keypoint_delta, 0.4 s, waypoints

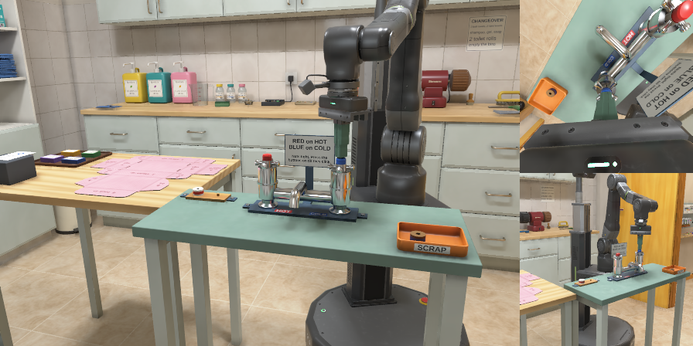R 173 206 888, 0 100 0, -46 0 89, 0. Camera 1175, -1 27 96, 100 3 0

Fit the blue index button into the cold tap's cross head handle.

R501496500512500472484500528
